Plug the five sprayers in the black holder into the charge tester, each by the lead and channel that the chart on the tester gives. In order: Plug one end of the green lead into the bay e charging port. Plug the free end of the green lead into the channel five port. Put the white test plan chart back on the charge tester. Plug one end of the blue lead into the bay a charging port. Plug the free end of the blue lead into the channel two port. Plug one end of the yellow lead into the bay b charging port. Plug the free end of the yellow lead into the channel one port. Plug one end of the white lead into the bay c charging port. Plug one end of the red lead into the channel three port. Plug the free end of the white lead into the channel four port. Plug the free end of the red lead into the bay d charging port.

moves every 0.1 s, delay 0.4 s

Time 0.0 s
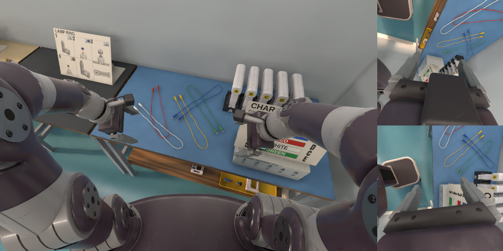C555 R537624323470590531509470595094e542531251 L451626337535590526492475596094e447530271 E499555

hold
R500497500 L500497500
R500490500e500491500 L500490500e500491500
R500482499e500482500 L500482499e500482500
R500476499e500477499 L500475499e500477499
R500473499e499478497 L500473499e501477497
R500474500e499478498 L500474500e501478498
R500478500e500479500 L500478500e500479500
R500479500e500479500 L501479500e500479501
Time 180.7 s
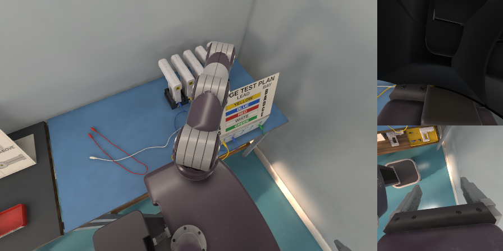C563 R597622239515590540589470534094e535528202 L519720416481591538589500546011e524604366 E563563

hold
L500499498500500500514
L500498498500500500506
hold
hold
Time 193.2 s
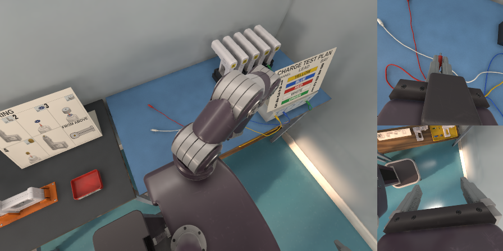C563 R597622239515590540589470534094e535528203 L525710367456566561581501558011e557603332 E563563

L555498485500504500500
L556497485500504499500
L556497485499504499500
L555497485499504500500
L552497485500503500500
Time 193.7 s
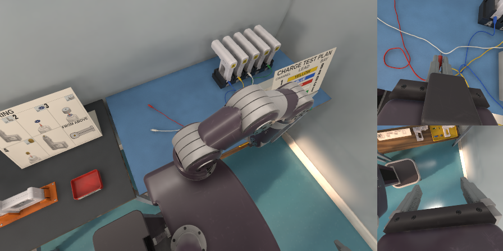C563 R597622239515590540589470534094e535528203 L554708359460566564585500553011e571602316 E563563

L549498486500503499500
L538498489500503499500
L526498493
L512499497
hold
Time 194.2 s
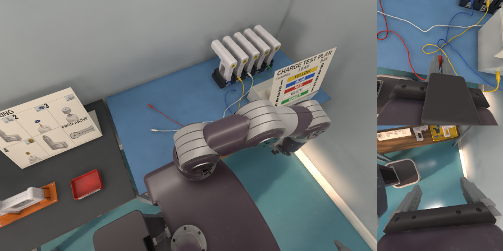C563 R597622239515590540589470534094e535528203 L582707351464566566588501548011e578606305 E563563

L500499500
hold
hold
B501500500
B507500500
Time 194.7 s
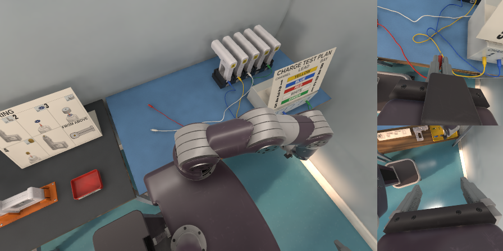C563 R597622239515590541589470534094e535528203 L592707349466566567589500546011e579609303 E563563

B518500500
B531500500
B543501500
B552501501
B558500501
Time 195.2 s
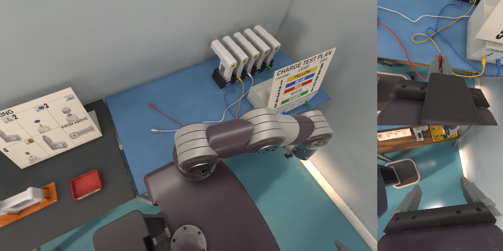C563 R598622239515590541589470534094e537528204 L593706349466566567589500546011e581609304 E563563

B561500500
B562501500
B561501500
L498499500 B556500500
B549500500
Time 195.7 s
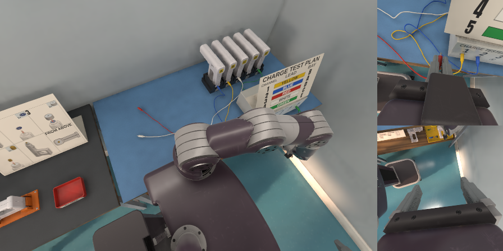C563 R597622239515590540589470534094e534528203 L592707349466566567589500546011e578609303 E563563

L498498499500501500500 B540501501
B529501501
B515500500
hold
hold
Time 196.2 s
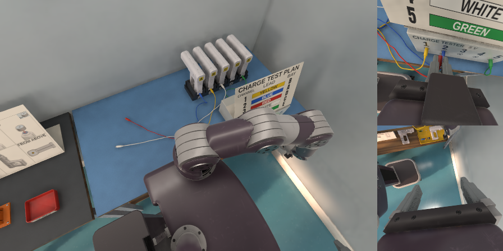C563 R597622239515590540589470534094e534528203 L591707349466566567589500546011e579608303 E563563

hold
hold
hold
hold
hold
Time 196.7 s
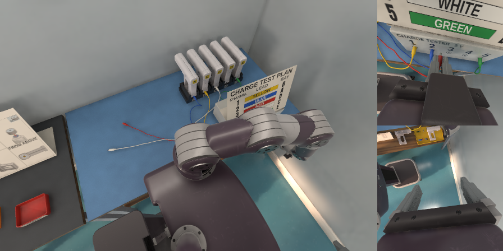C563 R597622239515590541589470534094e534528203 L592706349466566567589500545011e579608303 E563563

hold
hold
hold
L498508503
L495516505
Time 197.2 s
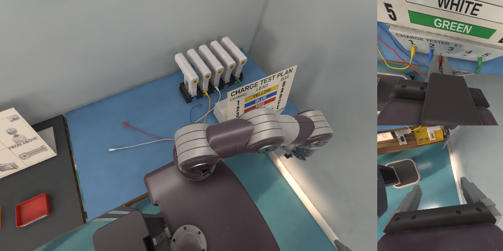C563 R597622239515590540589470534094e534528203 L592707349466566567589500545010e578608303 E563563

L494519506
L495517505500500499500
L496510502
hold
L499499500
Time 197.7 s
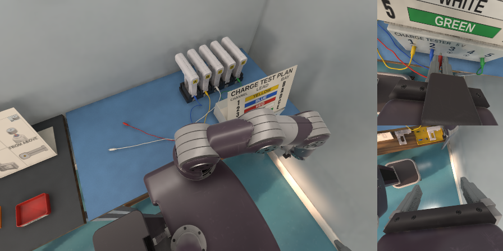C563 R597622239515590541589470534094e535528203 L591711350466566567589501545011e578614304 E563563

hold
hold
hold
hold
L499499501
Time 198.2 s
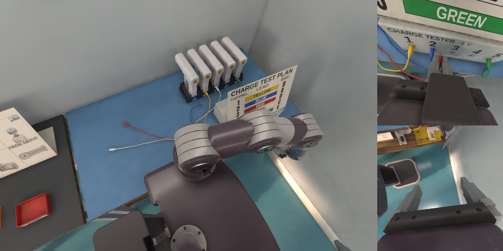C563 R597622239515590541589470534094e535528203 L590715352466566567589500545010e578616305 E563563

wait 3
L504502504
L509506508
L513508510
L513507510
L509505509
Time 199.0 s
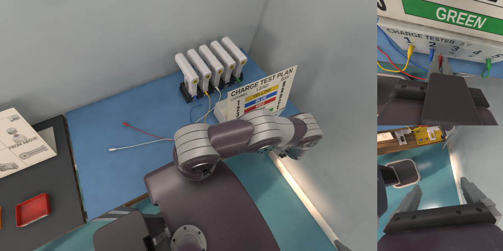C563 R597622239515590541589470534094e535528203 L591716353466566567589500545010e578617306 E563563

L505504508
L502502506
L499500505
L497499504
L497499504
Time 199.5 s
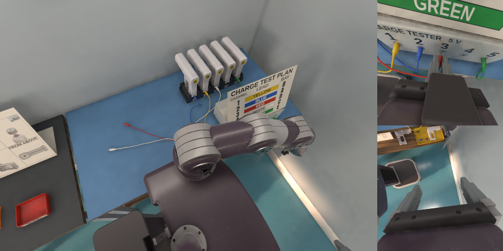C563 R597622239515590541589470534094e534528203 L596719357466566567589500545010e577625308 E563563

hold
L498499502
hold
hold
L498499502500500500500
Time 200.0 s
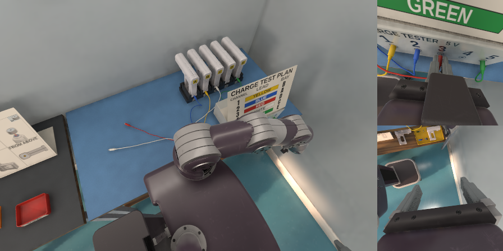C563 R597622239515590541589470534094e535528203 L596719360466566567589500545010e576625309 E563563

L497499504
L497499505
L496499506
L496499507
L496499506
L497499505
